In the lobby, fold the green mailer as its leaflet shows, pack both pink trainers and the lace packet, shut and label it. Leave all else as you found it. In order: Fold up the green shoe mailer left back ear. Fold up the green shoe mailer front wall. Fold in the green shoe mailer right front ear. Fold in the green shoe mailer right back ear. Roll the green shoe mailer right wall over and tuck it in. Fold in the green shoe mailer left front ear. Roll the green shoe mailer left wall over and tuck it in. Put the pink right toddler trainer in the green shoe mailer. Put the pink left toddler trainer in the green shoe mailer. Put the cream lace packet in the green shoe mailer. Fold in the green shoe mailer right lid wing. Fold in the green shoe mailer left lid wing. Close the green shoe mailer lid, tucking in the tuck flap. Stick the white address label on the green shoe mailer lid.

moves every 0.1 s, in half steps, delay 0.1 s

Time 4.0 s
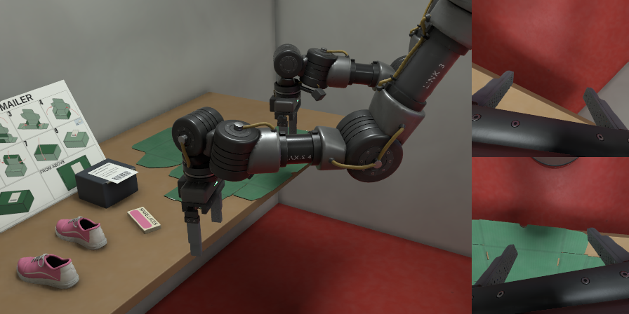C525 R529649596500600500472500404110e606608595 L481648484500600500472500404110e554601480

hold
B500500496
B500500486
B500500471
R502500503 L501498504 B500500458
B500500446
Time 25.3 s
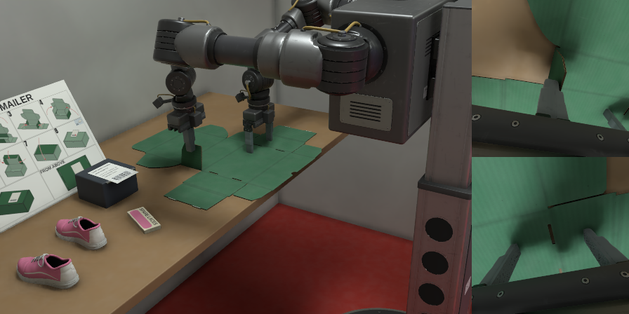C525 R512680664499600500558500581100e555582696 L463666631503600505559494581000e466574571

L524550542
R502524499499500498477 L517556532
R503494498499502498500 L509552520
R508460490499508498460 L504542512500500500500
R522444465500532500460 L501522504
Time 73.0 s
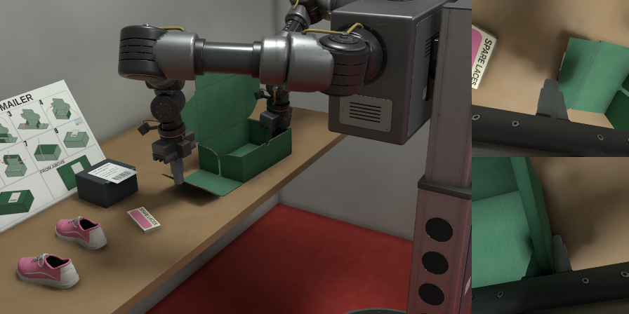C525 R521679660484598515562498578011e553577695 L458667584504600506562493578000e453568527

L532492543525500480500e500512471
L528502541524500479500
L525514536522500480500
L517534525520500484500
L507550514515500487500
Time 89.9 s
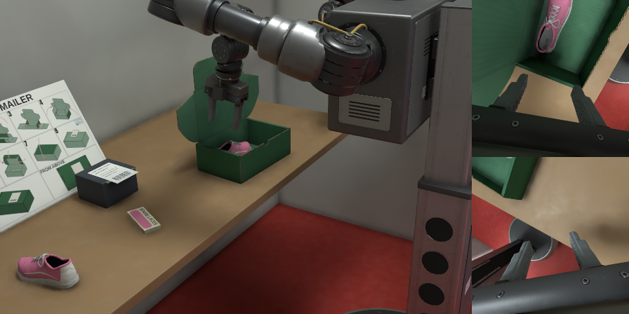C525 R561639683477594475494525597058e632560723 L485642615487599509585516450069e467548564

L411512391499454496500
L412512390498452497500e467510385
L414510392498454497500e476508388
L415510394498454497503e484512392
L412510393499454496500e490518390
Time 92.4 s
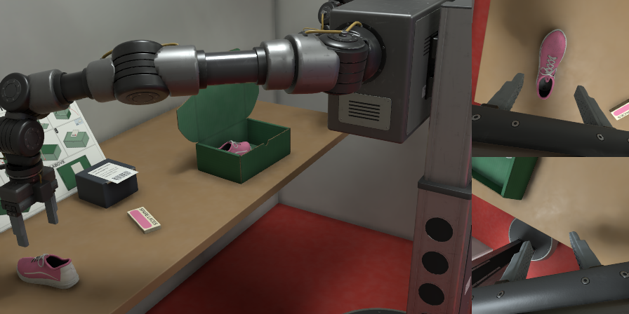C525 R561639683477594475494525597058e632560723 L393653503499600501540499592080e455571504

L498500501
L498518501
L497550499
L494578499
L494588499500502500500
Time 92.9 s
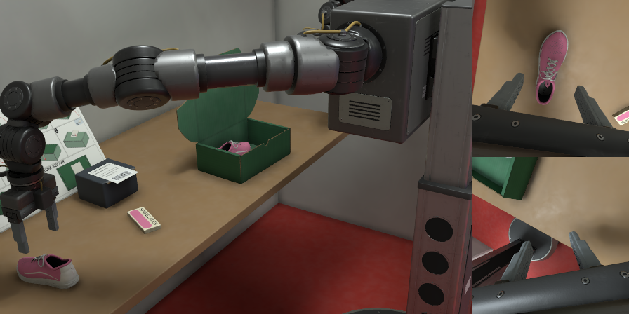C525 R561639683477594475494525597058e632560723 L392660503499600501540500592080e454574506

L496580501500502500460
L498562501500500500460
L500538500500500500460
L500516500
hold
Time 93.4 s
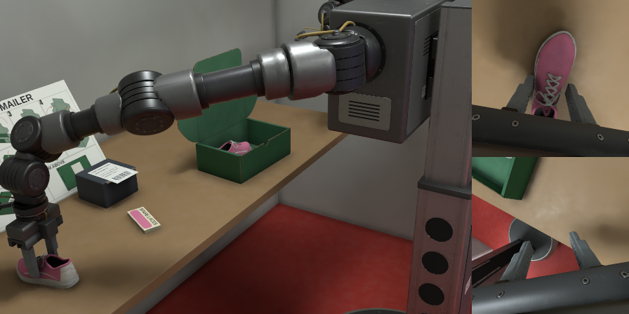C525 R561639683477594475494525597058e632560723 L392675503500600501541500591046e454588512

hold
hold
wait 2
L500448500
L506400505500502500500
L528394527500516500500
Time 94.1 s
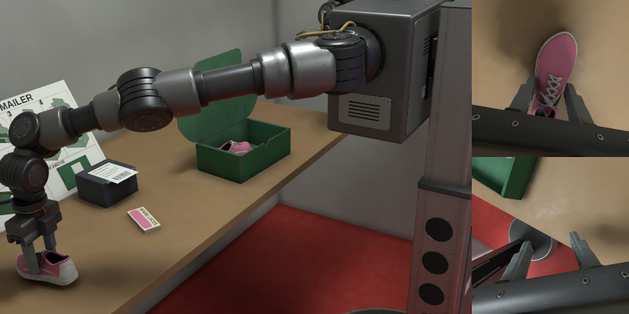C525 R560639683477594475494525597058e632560723 L391670503499600501541500591045e454586511

L557424551502534499500
L575452574502548499500
L587472591503558498500
L594484601502562496500
L597486603502564496500
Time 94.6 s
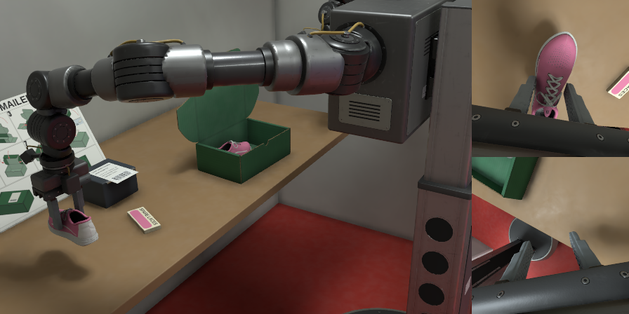C525 R561639683477594475494525597058e632560723 L407655519500600502570499572045e458568492

L599486602502564496500
L599486602502564496500
L599488602502566496500e491482536
L597488603499566496500e488474550
L600488603499566496500
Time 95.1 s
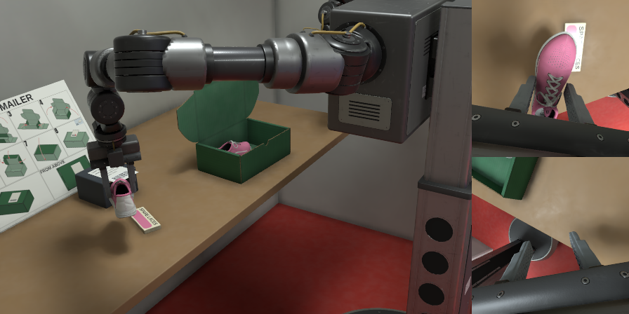C525 R560639683477594475494525597058e632560723 L431652544503600501597497524045e458564493

L599488602499564496500
L598488600499564496500
L598490600499564496500
L598490600499564496500e493480607
L599488602498564497500e500478619
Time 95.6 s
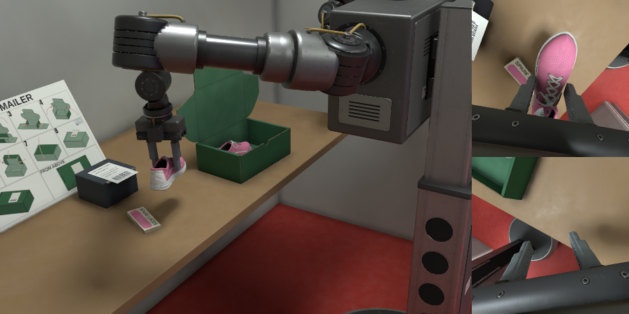C525 R560639683477594475494525597058e632560723 L455650570505600498595494469045e455559512

L596490601499554498500e507482624
L593494603501540497500e515490623
L590496606501524497500
L586498608
L585500609
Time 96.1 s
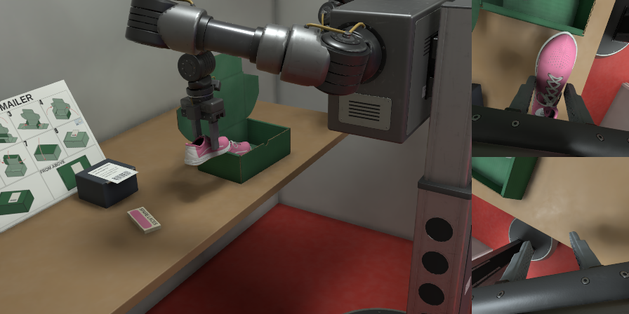C525 R561639683477594475494525597058e632560723 L479648596506600495578492437045e457555542

L585502609
L586502611
L586502611e568492616
L576500596
L557500575
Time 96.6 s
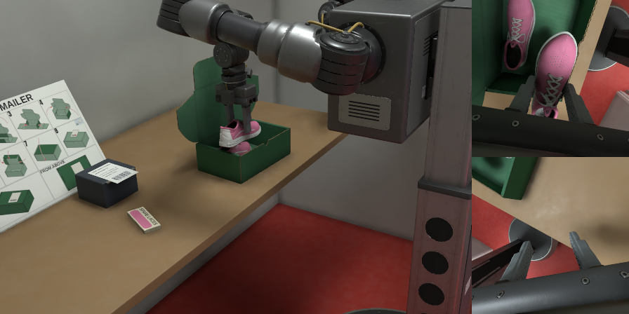C525 R560639683477594475494525597058e632560723 L500649623506600495578492437045e469557573

L536500546
L514500520
hold
L499498498
hold
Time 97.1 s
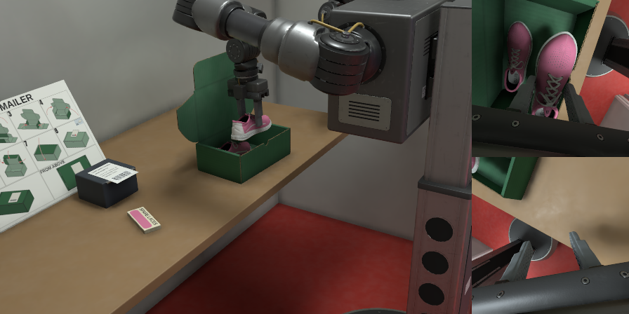C525 R560639683477594475494525597058e632560723 L506649632506600495578492437045e477557584

hold
L500506500
L497536502
L495570503499500498500
L497590502
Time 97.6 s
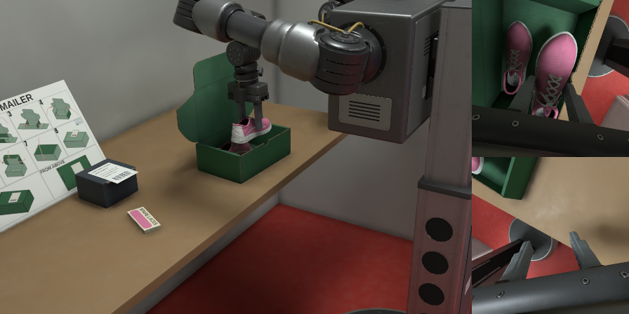C525 R561639683477594475494525597058e632560723 L506653632506600495578492437045e477558584

L498592501
L500576500
L502556499
L501534497
L500520500500500500510
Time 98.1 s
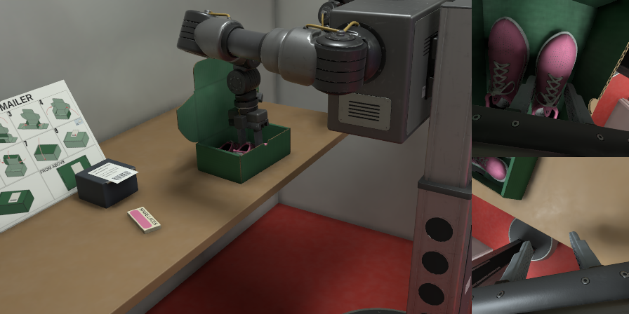C525 R561639683477594475494525597058e632560723 L505672632507600495578491437045e478573587

L500510500
L500504500
hold
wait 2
L500444500
L499390498
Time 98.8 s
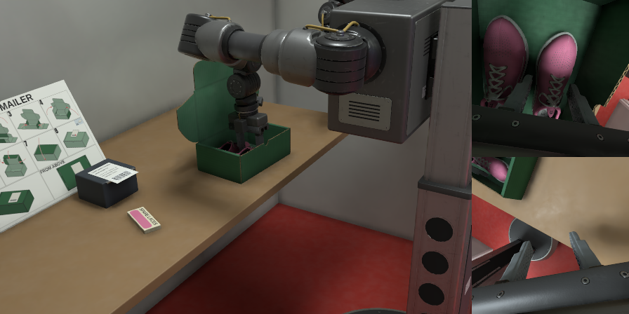C525 R561639683477594475494525597058e632560723 L505674632507600494578491437055e478575588

L491360487501498502500
L480376468500496500500
L451414436503488501500
L427456407504482499500e436460389
L414482389504480499500e429480369
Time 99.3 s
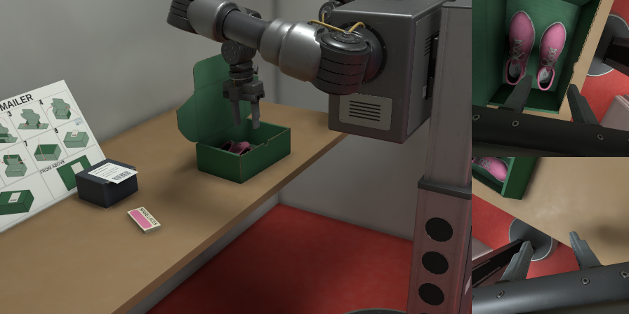C525 R561639683477594474494525597058e632560723 L501647626506600496580493440055e472556577

L412486383504480499500e438488363
L415488386506480501500e448496361
L415486386506480501500e461492355
L415488386504480502500
L415490386506478501503
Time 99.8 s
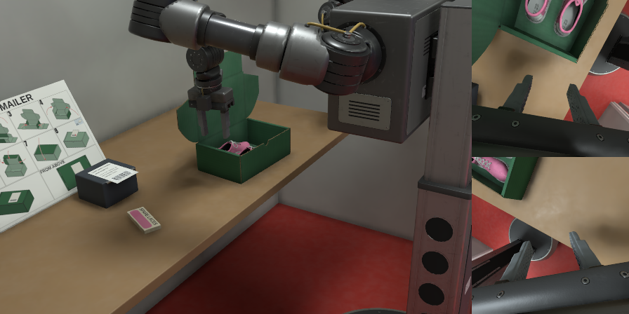C525 R561639683477594475494525597058e632560723 L480643598506600503589496455055e458553542

L412494390506472501500
L409502395508462502505
L406516412515442504500
L406532426521424505504
L404540435525412505500e522546388
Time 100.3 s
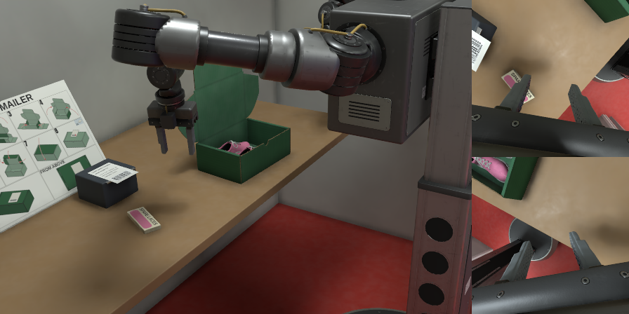C525 R561639683477594475494525597058e632560723 L457643572502599512599500484060e456557506

L406540438525412505500
L422534450521426505500
L445526463515446504500
L468512481508470504500
L487504495504488502503
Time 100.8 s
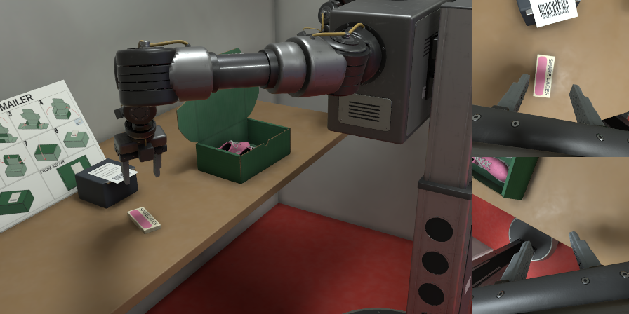C525 R560639683477594475494525597058e632560723 L437652558486596526588500547064e462567484

hold
L501500502500500500500
hold
hold
hold
L501542502
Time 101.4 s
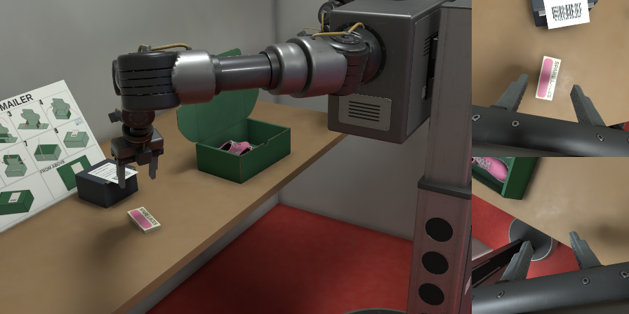C525 R561639683477594475494525597058e632560723 L435653557484595527586500552067e462568483

L503584501
L502608499
L499604498
L501588497e494540519
L502564499e495524513
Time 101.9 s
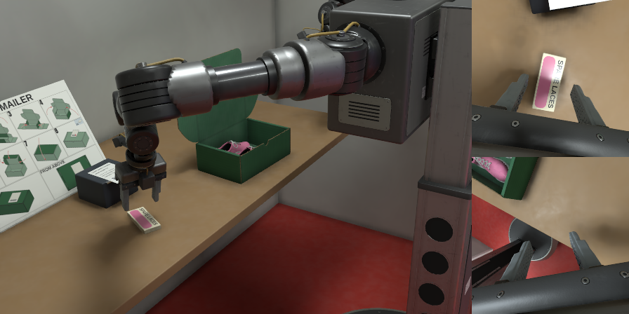C525 R560639683477594475494525597058e632560723 L435671558484595526586500552067e460577486

L503534501e497512509
L502514499e499508503
hold
L499500498500500500471
hold
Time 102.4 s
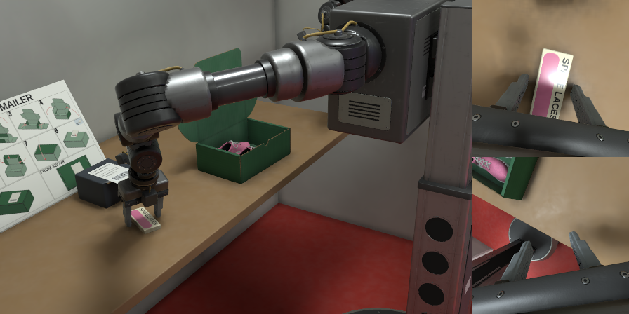C525 R561639683477594475494525597058e632560723 L436680557484595527586500552067e460581488

hold
hold
hold
hold
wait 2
L500446500
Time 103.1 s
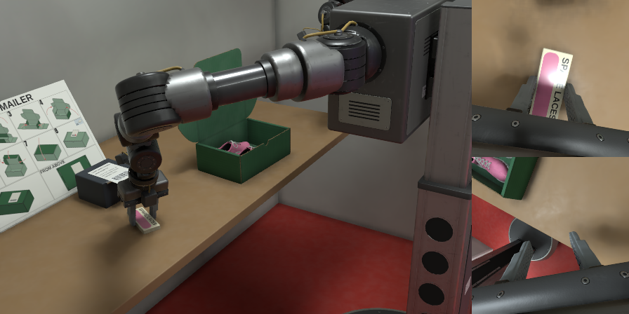C525 R561639683477594475494525597058e632560723 L435680557484595527586500552043e460581488

L501394502
L510366510500498500500
L523376523501496497500
L546416553502492496500e490456531
L569456586504488492500e477470565
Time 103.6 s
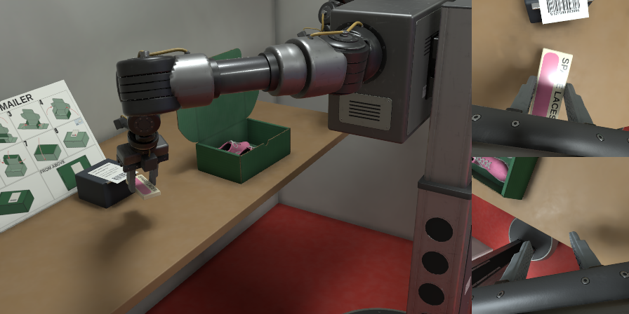C525 R561639683477594475494525597058e632560723 L438655560484595527584499554043e461571484

L586484604504486492500e470480594
L589492609506486491500e472486607
L589492604507486493500e477488608
L589492604507486493500e482492615
L590494603507486493500e490492626
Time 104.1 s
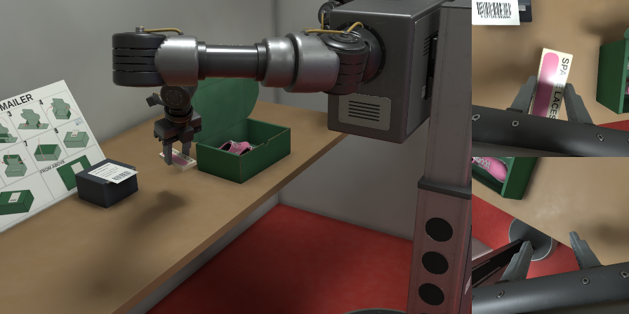C525 R561639683477594475494525597058e632560723 L459651586486594530577491563043e455565506

L589494604507486493500e499490632
L589494604507486493500e507488631
L589492604507486493500
L589492604507486493500
L585492602507486493500
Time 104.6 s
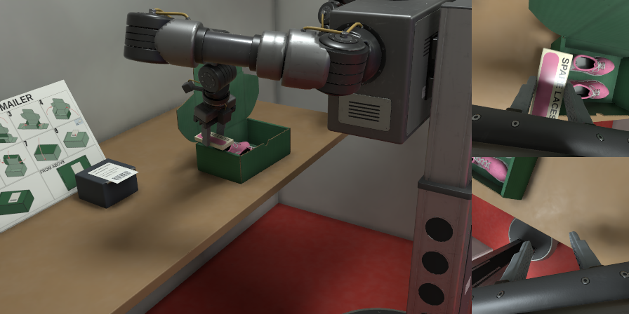C525 R561639683477594475494525597058e632560723 L481649612488593534568483571043e455563539

L572494584505488494500
L552496561504492495500
L529498531
hold
L502500499
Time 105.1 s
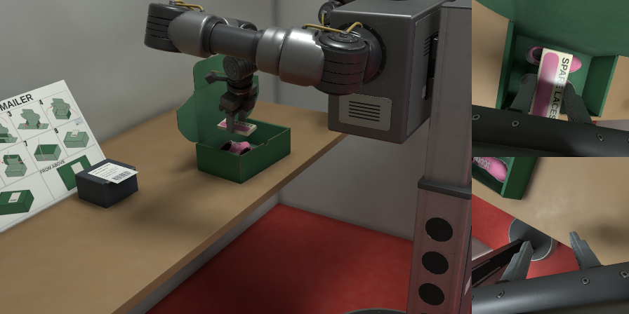C525 R561639683477594475494525597058e632560723 L495648628489593536562478576043e462563562

hold
hold
L491536508
L484568511e495554503
L484576509e497554502
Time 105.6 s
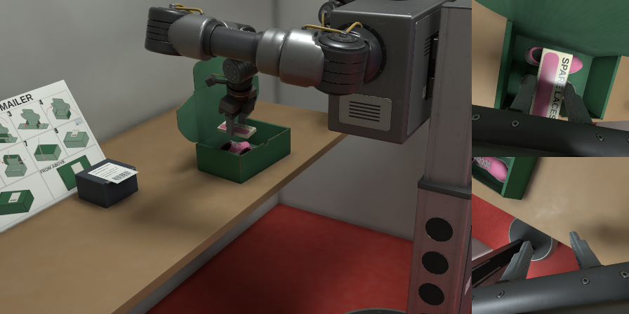C525 R561639683477594475494525597058e632560723 L494653629490593535562478575043e462565562

L491556504e498542504
L498534501
L502518499501498502515
L500508500
L500504500500500500500
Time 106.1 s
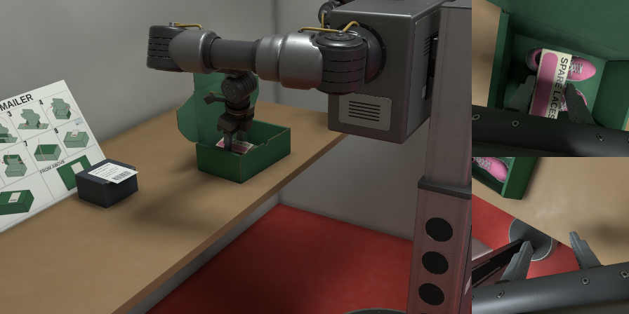C525 R561639683477594475494525597058e632560723 L493664630489593536561478576054e462575563

hold
hold
hold
hold
R478496510497490514500 L506446491500506500500
R456492518495478528500 L510396483501516502497
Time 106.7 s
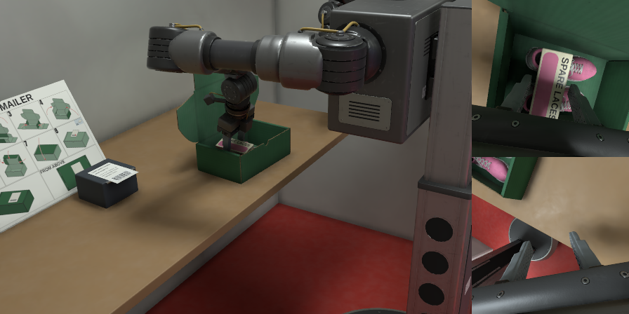C525 R560639683477594474493525597058e632560723 L493663630489593536562478575058e462575563

R448490524493472536500 L502384474499544506500
R447490522493472536500 L492410467497572509500e479434424
R444488524493472536500 L481430462497590509497e478452411
R443488522493472536500 L474442462500594510493e482464413
R446488520492472537500 L467444462505592511500e484474409
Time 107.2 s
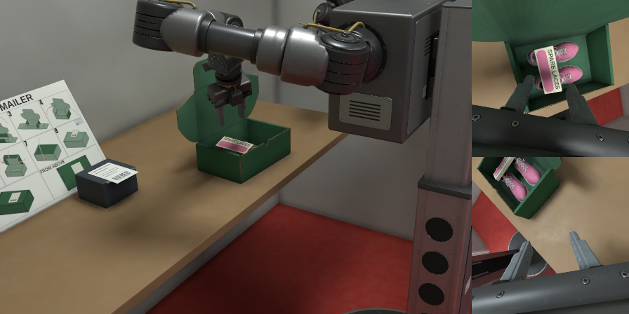C525 R547636689458582461463524590058e637566723 L491640622502593537592484535048e458559550

R449488521492472537500 L460436462514592510494e486482398
R450488522492474537500 L442424462529586504500e486496367
R447488522493474536500 L422414464547578497494e493508352
R445488523494474533500 L408408469556574493500e499518372
R443490522494474533500 L408418486554568494500
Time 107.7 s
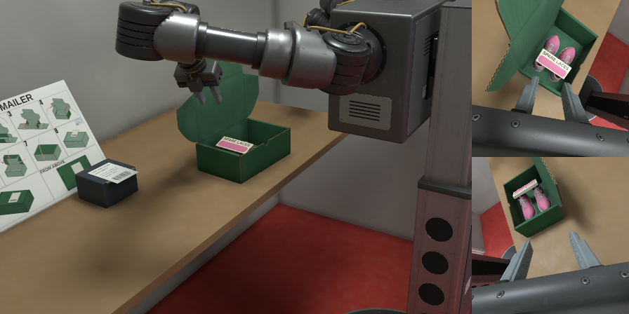C525 R534634694447564445437514576058e634570724 L477622613528583548592491461036e455556521

R442494528494476531500 L429460542538546496500
R441498531494480526500 L459510596518522498496
R440502529495486521500 L504558616
R437506521496490515500 L538582600
R432504508 L548580569
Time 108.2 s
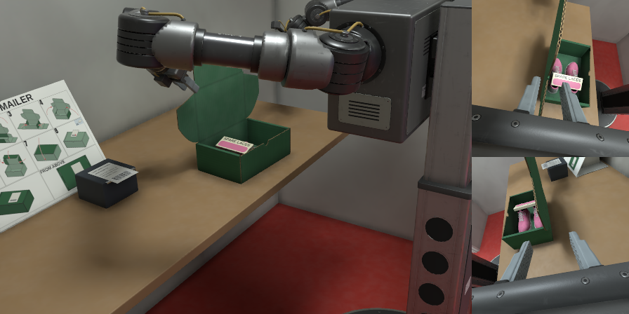C525 R519633701445548432423501563058e620575725 L467621629545571554577500436032e454561526

R432506496 L541560545500498500468
R442510479 L523534523
R452514462
R460512450
R467510445500500500514
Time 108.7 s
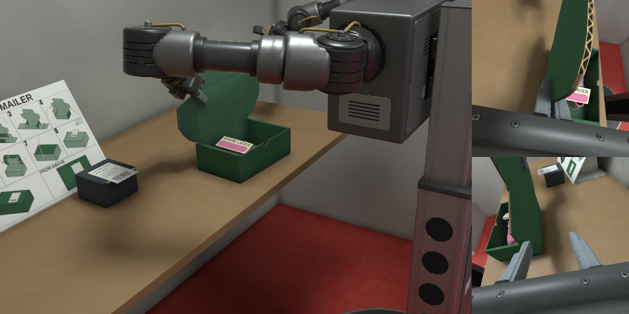C525 R504635697445547431422500562058e605578723 L473631637545571555577500437003e454569536

R493504454
R521500464500500500518e523496506
R536500463e535494508
R530500452500500500503
R517498440
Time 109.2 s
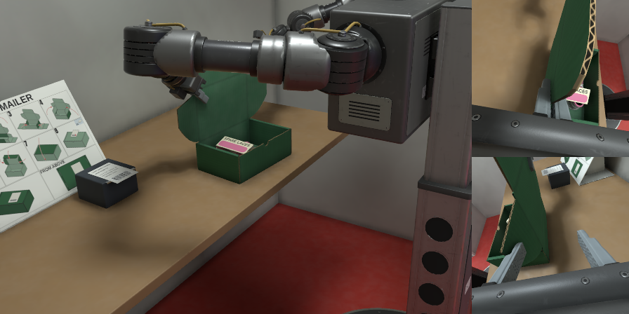C525 R505636686445547431422500563085e605579723 L474631637546571554576500435003e454569536

R503498430
R485498425
R470500428498500501478
R460500435
R453500450500500500460
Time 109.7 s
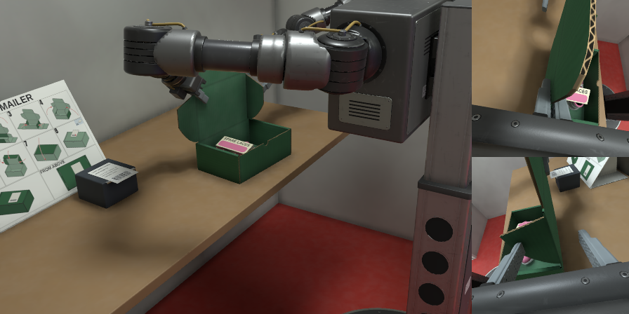C525 R503636669445547431422500562085e604581723 L473631637545571555577500436003e454569536

R456500467500500500460
R463502482500500500460
R480502489500500500464
R494502492500502500462
R499500496
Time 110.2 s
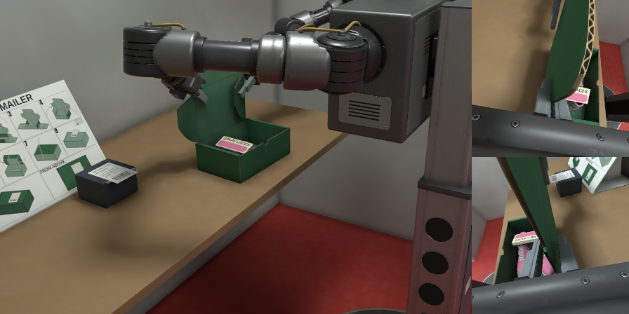C525 R495636662445547431421500562016e594582720 L473631637545571555578500437003e454569536

R500500500
hold
hold
R497500499 L500500500500500500527
L495492493500500500535
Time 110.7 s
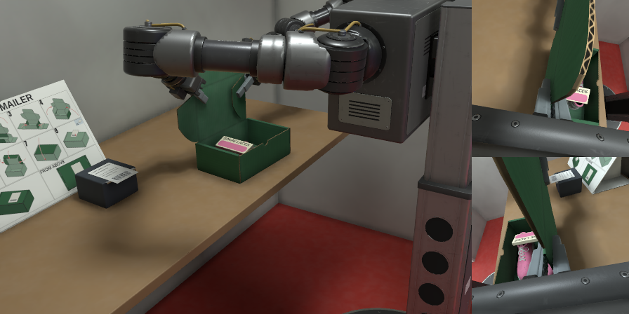C525 R495636662445547431422500562009e594582720 L473631637545571555577500437003e454569536

L476464473
R500500500500500500500 L456434450500498500524
L440418442
L433424452500500500512
L417452492
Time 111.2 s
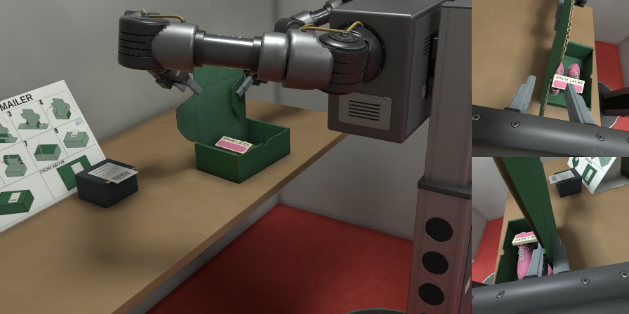C525 R495636662445547431422500562009e594582720 L464618627544570555578500437053e454562528

L412490527503502498500
L434544528514500488500
L464584508524500481500
L485610486529500475500
L494604477530500477514
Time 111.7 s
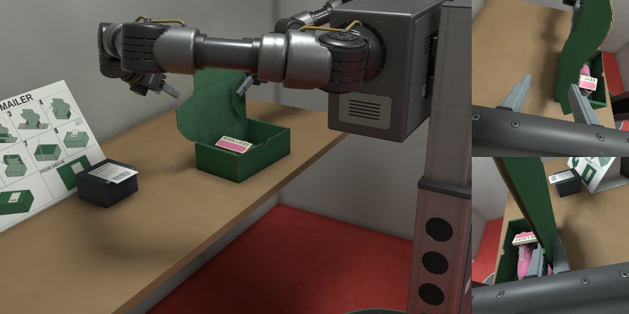C525 R495636662445547431422500562009e594582720 L449625630551560562577500437058e454566532

L511568473520498484500
L528528471510498493523
L545500474
L557500480500500500503
L565500496
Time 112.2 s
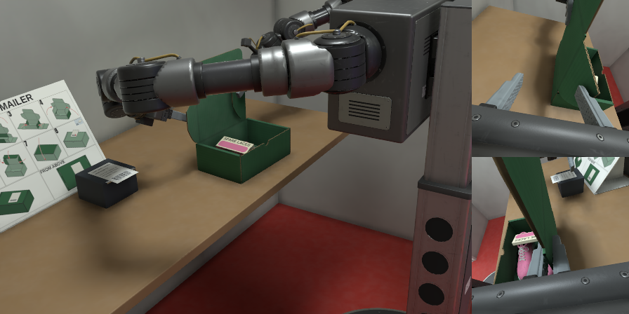C525 R495636661447547430420500560009e594582720 L455636623555547569578500438085e453583522

L568500511499502498497
L569500530
L565500545500502500477
L556500554
L543500555500500500467
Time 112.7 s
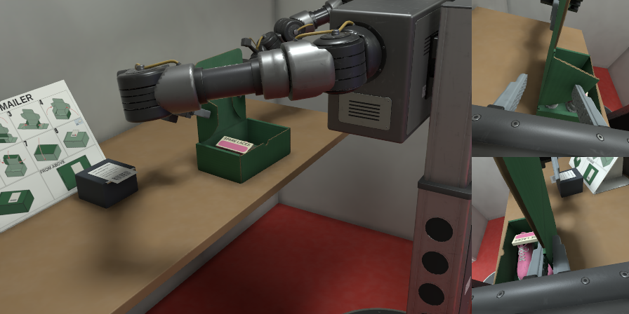C525 R495636662446547431421500562009e594582720 L470636629556547569578500437064e453586520

L525500551
L513500540500500500468
L506500523
L507500507500500500476
L504500502
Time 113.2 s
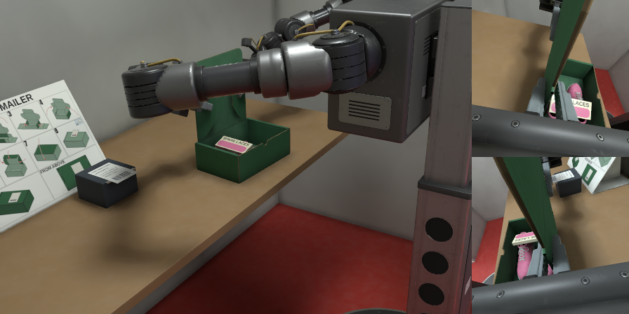C525 R495636662445547431422500562009e594582720 L475636638556547568577500437011e454588529

L501500502
L499500503
hold
hold
R499500498500502500510
R503500498500502500525
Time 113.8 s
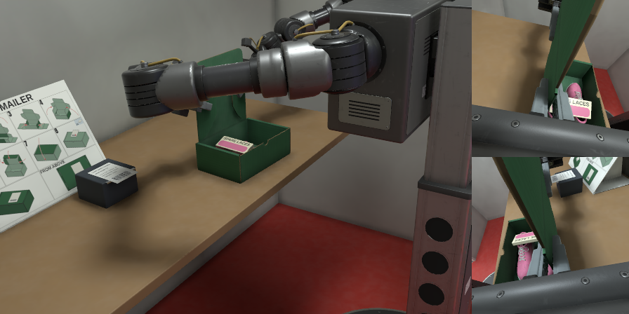C525 R495636662446547431421500562009e594582720 L476636638557547568577500436008e454587529

R515500497
R526498499500502500526
R538498510e534490511
R547498523500500500520
R552500537
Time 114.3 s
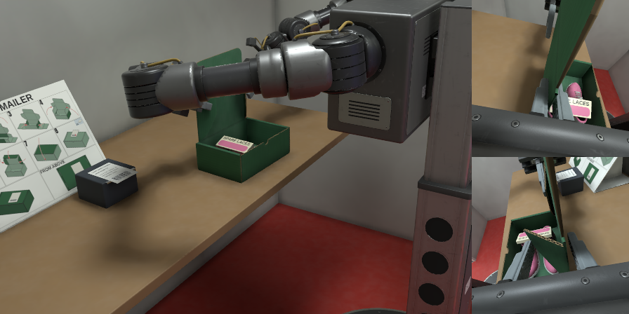C525 R500636662445547431422500562053e598582722 L475636638556547568577500437008e454588529

R548494549502500499488
R521466563514500488500
R492436573529500478475
R469416572539500468500
R464420561544500462488
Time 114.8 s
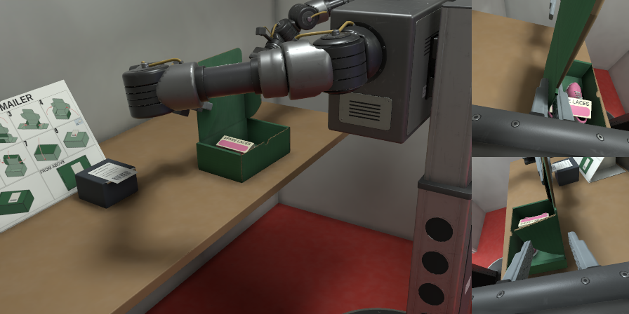C525 R507630676448557436422500563048e606572723 L476636639556547568577500437008e454588529

R460430537551500458500
R456442513557500456494
R447450483557500456500e351370379
R437454458550500460500e347392355
R433464427533500475500
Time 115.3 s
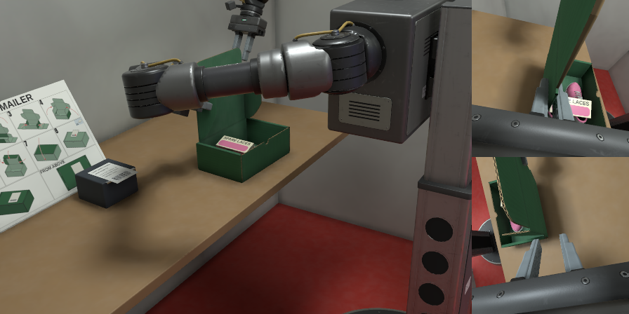C525 R497614684474591467422500562030e579541707 L476636639556547568577500437008e454588529

R434478404
R436486396
R442486399502500499514
R475488418
R513496445501500502528
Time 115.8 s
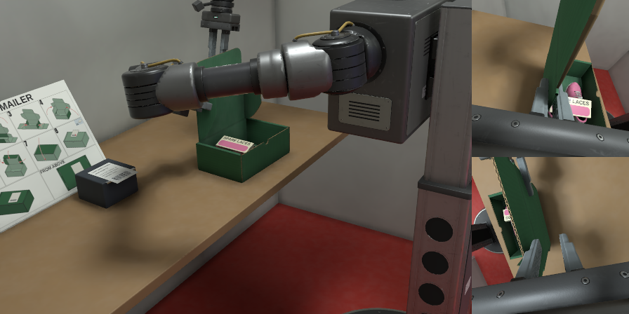C525 R481608662485597481422500562030e555532681 L476636639556547568577500437008e454588529

R537510465
R543524471498500501514
R540542473
R532556473 L492500503498494497510
R522564480 L493500500498492497508
